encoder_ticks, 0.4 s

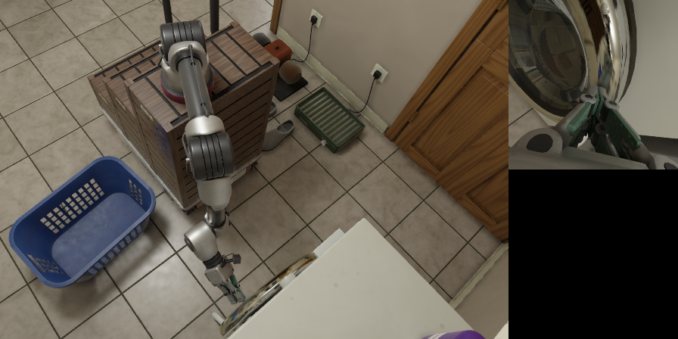R joints 26 78 99 -25 -55 -43, 897 -371 594, 85 -3 -53, 35 -72 59, 0. Camera 1009 -540 1948, -29 35 -89, 65 76 8
2349,2934,3179,1764,1417,1554,0

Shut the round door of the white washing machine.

2342,2946,3124,1744,1453,1575,0
